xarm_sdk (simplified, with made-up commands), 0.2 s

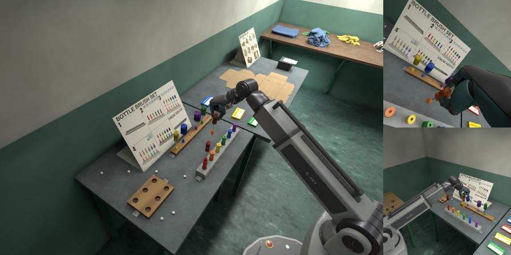R 689 -163 235, 0 0 -100, 99 -13 0, 0, tips 15 32 122, 16 61 122, 7 32 70, -8 29 64, -17 31 56. Base. Camera 353 583 874, 39 -64 -66, -82 -57 6
arm.set_servo_cartesian([689.1, -163.1, 234.6, 180.0, 0.2, 82.6])
arm.set_gripper_position(0)
arm.move_thumb(14.8, 32.3, 121.9)
arm.move_index(15.9, 61.2, 122.1)
arm.move_middle(6.9, 32.4, 69.9)
arm.move_ring(-7.5, 29.0, 64.1)
arm.move_little(-16.7, 30.9, 56.5)
base.move(0.0, 0.0, 0.0)

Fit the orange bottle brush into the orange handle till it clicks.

arm.set_servo_cartesian([664.7, -122.8, 241.8, 180.3, -0.1, 82.7])
arm.move_thumb(18.7, 60.2, 109.8)
arm.move_index(20.8, 34.9, 112.2)
arm.move_middle(6.9, 32.5, 69.7)
arm.move_ring(-7.7, 29.4, 62.4)
arm.move_little(-16.2, 30.5, 57.5)
base.move(-0.1, 0.1, 0.0)
